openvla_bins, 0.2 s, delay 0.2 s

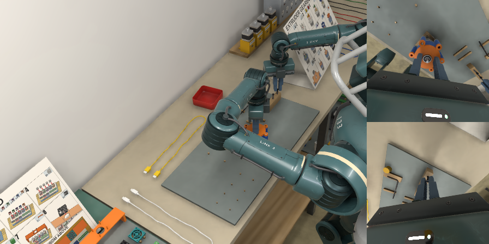R 372 -137 1748, 10 73 67, 99 -11 -3, 8. L 249 17 1525, 11 73 68, 12 -69 72, 29. Base. Camera 1193, -10 -73 -68

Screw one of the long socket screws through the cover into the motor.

127 123 124 128 128 128 0 127 125 124 128 128 128 67 128 128 128
